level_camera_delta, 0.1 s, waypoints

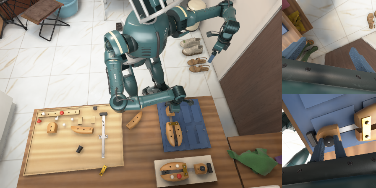R 200 922 381, 0 100 0, 2 0 -100, 23. L 469 775 687, -1 100 0, 59 0 81, 110. Base. Camera 1756, 1 89 46, 100 -2 0

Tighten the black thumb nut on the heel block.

R500500499500583500490 L500500500 B500500500
